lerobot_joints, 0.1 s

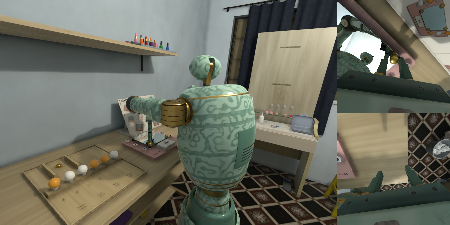R joints 80 62 -58 117 135 -134 82, 457 -305 144, 0 -1 -100, 34 -94 1, 62. L joints 100 6 -98 66 121 -97 132, 579 13 55, 0 0 -100, 67 -74 0, 29. Torso joints 231. Base. Camera -356 683 500, 71 -65 -26, -67 -74 5
{"right_j1.pos": 80.1, "right_j2.pos": 61.7, "right_j3.pos": -57.8, "right_j4.pos": 117.3, "right_j5.pos": 135.1, "right_j6.pos": -133.8, "right_j7.pos": 81.5, "right_grip.pos": 56, "left_j1.pos": 99.9, "left_j2.pos": 5.9, "left_j3.pos": -98.3, "left_j4.pos": 66.0, "left_j5.pos": 120.5, "left_j6.pos": -97.2, "left_j7.pos": 131.8, "left_grip.pos": 26, "t1.pos": 231.1, "forward.pos": 0.0, "left.pos": 0.0, "turn_left.pos": 0.0}

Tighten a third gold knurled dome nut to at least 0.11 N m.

{"right_j1.pos": 80.2, "right_j2.pos": 61.7, "right_j3.pos": -57.8, "right_j4.pos": 117.3, "right_j5.pos": 135.1, "right_j6.pos": -133.8, "right_j7.pos": 81.6, "right_grip.pos": 56, "left_j1.pos": 101.3, "left_j2.pos": 5.6, "left_j3.pos": -101.0, "left_j4.pos": 65.8, "left_j5.pos": 122.0, "left_j6.pos": -94.9, "left_j7.pos": 149.5, "left_grip.pos": 23, "t1.pos": 231.1, "forward.pos": 0.0, "left.pos": 0.0, "turn_left.pos": 0.0}
